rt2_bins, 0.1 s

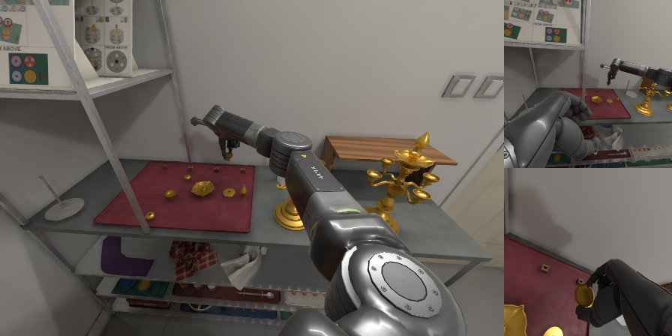R 633 -527 169, 0 0 -100, 44 -90 0, 23, tips 15 20 124, 15 72 126, 7 45 63, -10 42 56, -22 42 51. L 439 123 364, -30 -63 -71, -78 59 -19, 40, tips 15 -20 124, 21 -74 125, 4 -74 125, -12 -75 122, -27 -77 109. Base. Head -47 33. Camera 65 -66 583, 56 -61 -56, -73 -68 2

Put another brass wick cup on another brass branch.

0 125 127 146 128 128 128 234 128 128 128 128 128 128 128 128 128 128 128 128 128 128 128 128 128 128 128 128 128 150 128 128 128 128 128 128 128 128 128 128 128 128 128 128 128 128 128 128 128 128
